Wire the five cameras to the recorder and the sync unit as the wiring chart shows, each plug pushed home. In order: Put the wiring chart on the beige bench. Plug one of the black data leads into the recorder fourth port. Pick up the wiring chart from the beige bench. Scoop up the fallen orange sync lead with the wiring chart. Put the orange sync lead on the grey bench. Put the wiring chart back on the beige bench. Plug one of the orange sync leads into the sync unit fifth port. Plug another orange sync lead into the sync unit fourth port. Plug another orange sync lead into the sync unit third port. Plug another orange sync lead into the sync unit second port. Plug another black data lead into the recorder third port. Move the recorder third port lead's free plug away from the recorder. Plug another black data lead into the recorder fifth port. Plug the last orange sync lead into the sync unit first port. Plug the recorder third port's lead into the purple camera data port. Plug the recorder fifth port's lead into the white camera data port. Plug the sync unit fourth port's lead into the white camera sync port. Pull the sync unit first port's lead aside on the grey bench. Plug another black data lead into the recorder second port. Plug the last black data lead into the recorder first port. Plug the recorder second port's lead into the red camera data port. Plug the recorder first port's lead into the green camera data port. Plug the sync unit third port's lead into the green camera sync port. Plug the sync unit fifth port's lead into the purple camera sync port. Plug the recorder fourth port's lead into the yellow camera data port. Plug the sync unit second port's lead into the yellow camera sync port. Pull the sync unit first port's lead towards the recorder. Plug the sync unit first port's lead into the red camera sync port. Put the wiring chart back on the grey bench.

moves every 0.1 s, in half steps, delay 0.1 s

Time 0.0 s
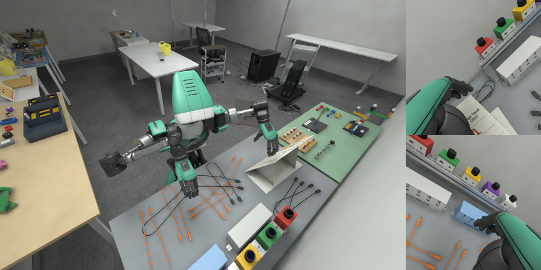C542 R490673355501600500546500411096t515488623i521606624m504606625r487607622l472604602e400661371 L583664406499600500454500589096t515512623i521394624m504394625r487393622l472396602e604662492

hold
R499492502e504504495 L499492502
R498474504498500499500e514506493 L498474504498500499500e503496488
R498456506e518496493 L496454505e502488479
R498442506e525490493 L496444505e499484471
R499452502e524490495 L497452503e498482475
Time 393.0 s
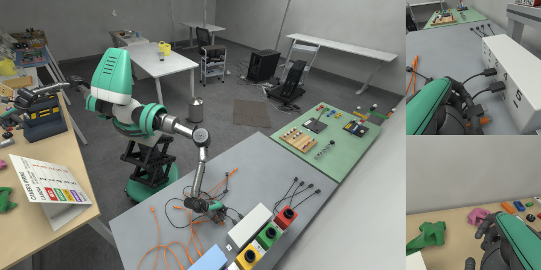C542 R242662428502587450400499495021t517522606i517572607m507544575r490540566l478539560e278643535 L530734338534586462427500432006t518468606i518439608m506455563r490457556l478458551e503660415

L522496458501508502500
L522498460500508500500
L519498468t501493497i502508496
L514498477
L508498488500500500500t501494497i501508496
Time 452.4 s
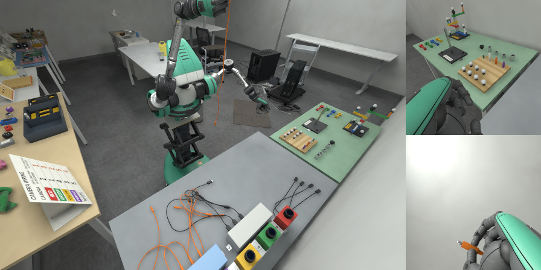C542 R527508443595469504504500400000t519535606i519555608m507545562r490543556l478542551e455603454 L622691518510587451402500481014t517473607i517432608m506457574r490460566l479461559e559637615

hold
hold
hold
hold
hold
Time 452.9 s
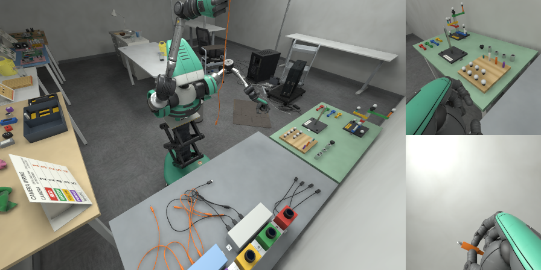C542 R527508443595469504504500400000t518535606i519555608m507545562r490543556l478542551e455603454 L622691518510587451402500481014t517473607i517432608m506457574r490460566l479461559e559637615

hold
hold
hold
hold
hold
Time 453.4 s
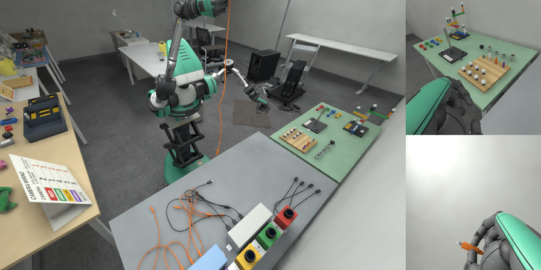C542 R527508443595469504504500400000t518535607i519555608m507545562r490543556l478542551e455603454 L622691518510587451402500481014t517473607i517432608m506457574r490460566l479461559e559637615

hold
hold
hold
hold
hold
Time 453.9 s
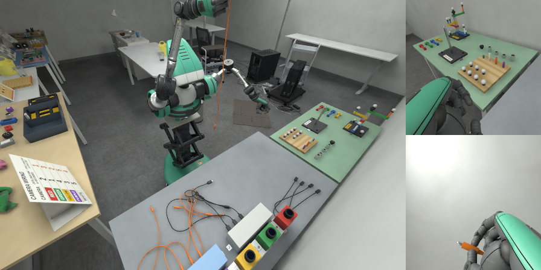C542 R527508443595469504504500400000t518535607i519555608m507545562r490543556l478542551e455603454 L622691518510587451402500481014t517473607i517432608m506457574r490460566l479461559e559637615

hold
hold
hold
hold
hold
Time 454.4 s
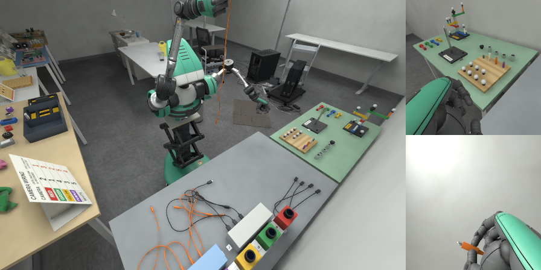C542 R527508443595469504504500400000t518535607i519555608m507545562r490543556l478542551e455603454 L622691518510587451402500481014t517473607i517432608m506457574r490460566l479461559e559637615

hold
hold
B501500500
B505502500
B511503500
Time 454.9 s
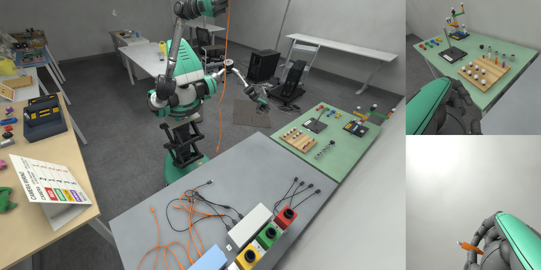C542 R526508443595469504504500400000t518535607i519555608m507545562r490543556l478542551e455603454 L622691518510587451402500481014t517473607i517432608m506457574r490460566l479461559e559637615

B518506501
B524507501
B530509501
B535510501
B538512502
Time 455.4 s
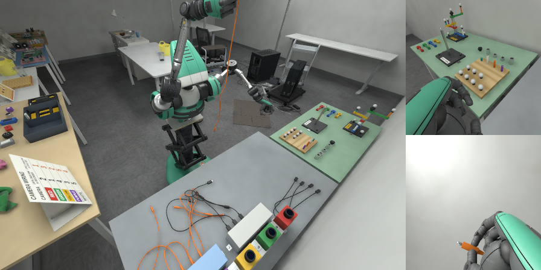C542 R535508438595469504504500400000t518535607i519555608m507545562r490543556l478542551e463603448 L629691513510587451402500480014t517473607i517432608m506457574r490460566l479461559e566637609

B541513502
B544513502
B545514502
B545514502
B544514502
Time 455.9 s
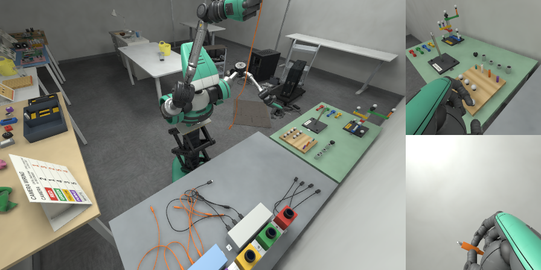C542 R553508425595469505505500400000t518535607i519555608m507545562r490543556l478542551e481603435 L647691501510587451402500480014t517473607i517432608m506457574r490460566l479461559e583637597

B542513502
B538512502
B535510501
B530509501
B525508501
